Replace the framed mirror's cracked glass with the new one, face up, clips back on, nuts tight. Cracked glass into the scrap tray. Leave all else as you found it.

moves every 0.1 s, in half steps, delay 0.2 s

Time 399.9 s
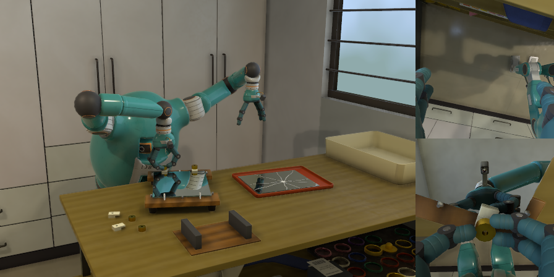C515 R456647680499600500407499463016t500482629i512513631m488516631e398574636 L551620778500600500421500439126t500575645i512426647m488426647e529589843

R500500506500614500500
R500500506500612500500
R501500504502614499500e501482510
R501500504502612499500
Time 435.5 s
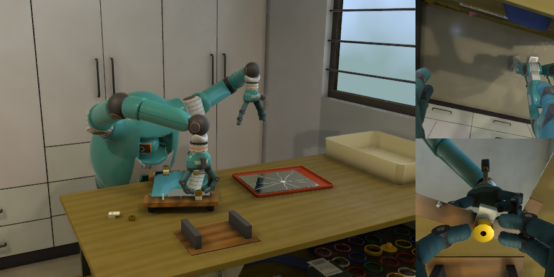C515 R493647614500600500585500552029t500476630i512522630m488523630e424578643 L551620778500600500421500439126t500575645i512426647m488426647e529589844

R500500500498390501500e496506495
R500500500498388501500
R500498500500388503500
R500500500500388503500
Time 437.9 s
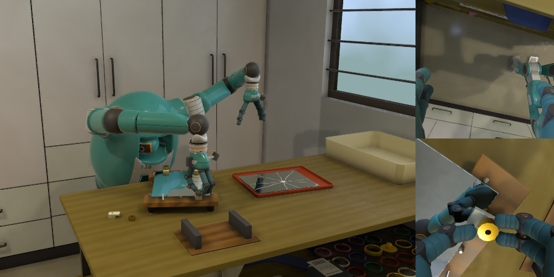C515 R492646614500600500568500427019t500482630i512518630m488519630e421590637 L551620778500600500421500439126t500575645i512426647m488426647e529589844

R500500503500500500500t500498500i500501500m500499500
Rt500504496i500496497m500493497
Rt500509493i500492495m500489495
Rt500511493i500490495m500488495
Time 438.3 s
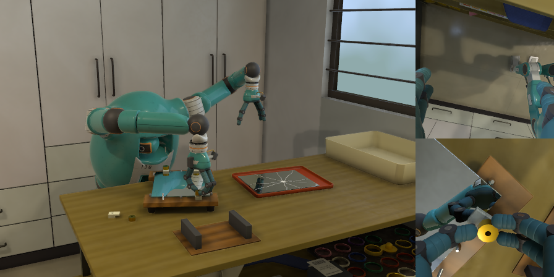C515 R493646614500600500572500430018t500483630i512516631m488520631e421590637 L551620778500600500421500439126t500575645i512426647m488426647e529589844

Rt500510494i500490495m500488494
Rt500511494i500490495m500487494
Rt500512494i500489495m500486494
hold
Rt500511494
R497500500500524500500t500509494i500490495m500487494
R497500500500568500500t500509495i500491495m500488494
R496500501500602500500t500508496i500492496m500488495
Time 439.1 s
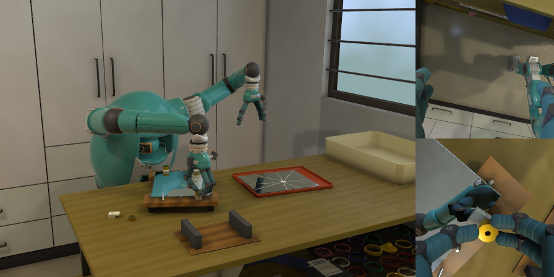C515 R493646614500600500572500430014t500485628i512514630m488519631e421590637 L551620778500600500421500439126t500575645i512426647m488426647e529589844

R496500501502612499500t500507496m500489495e497488503
R496500501500614497500
R494500502499614498500
R494500502500616500500i500493496
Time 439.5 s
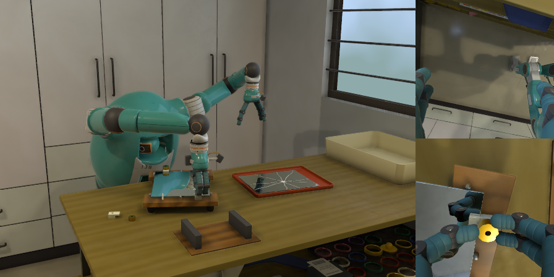C515 R493646614500600500517500401014t500485628i512514630m488519631e422588638 L552620778500600500421500439126t500575645i512426647m488426647e529589844

R497500503502616499500
R498500504502614499500m500490495
R497500505499614498500t500506496
R498500507499614498500e495484504
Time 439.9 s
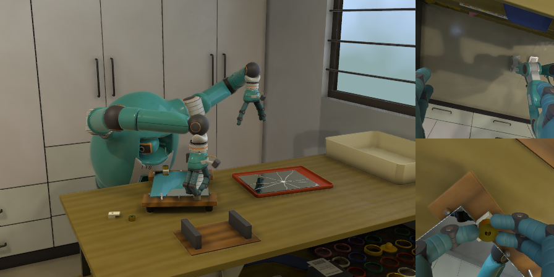C515 R493646614500600500438500421014t500485628i512514630m488519631e422587638 L551620778500600500421500439126t500575645i512426647m488426647e529589843

R499500508500614497500
R501500507502614499500
R501500504502612499500
R502498506500612497500t500508496i500493496m500489495
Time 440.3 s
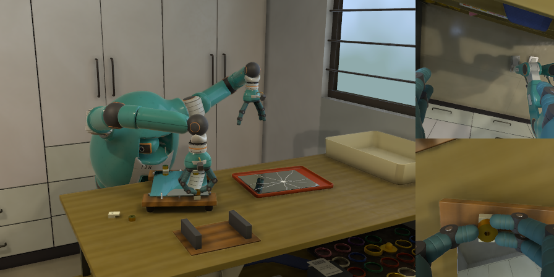C515 R492646614500600500400500493015t500484628i512514630m488519631e421585638 L551620778500600500421500439126t500575645i512426647m488426647e529589843

R502498506499614498500e504482507
R505498506499612498500
R507498505500612497500
R505498503500614497500
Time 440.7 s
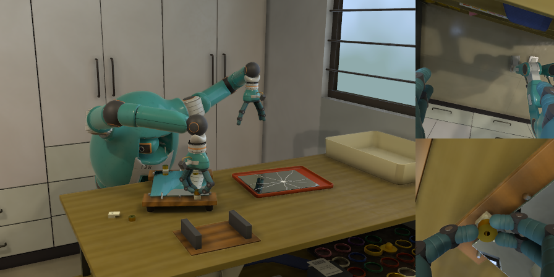C515 R492646614500600500427500569015t500484628i512513630m488518631e421583639 L551620778500600500421500439126t500575645i512426647m488426647e529589844

R504498502500614497500
R506498500500614497500
R504498499500614497500e508484509
R505498496499614498500
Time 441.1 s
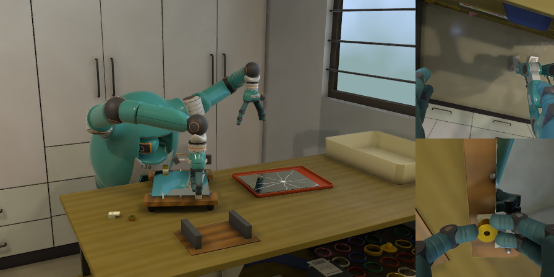C515 R492646615500600500501500600015t500484628i512513630m488518631e422581640 L551620778500600500421500439126t500575645i512426647m488426647e529589844

R505498496499614498500
R505498493500614497500i500493497m500490496
R503498492500614497500
R503498492497590497500t500504498i500497498m500495498
